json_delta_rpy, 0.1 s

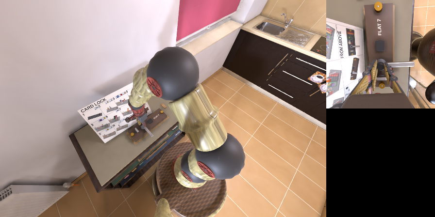R 440 101 105, 3 1 -100, -98 -22 -4, 22. Base. Camera 35 158 904, 47 -26 -84, -49 -87 0

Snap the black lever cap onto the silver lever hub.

{"arm": {"position": {"x": -0.5, "y": 0.2, "z": 2.7}, "grip": 0.10}}
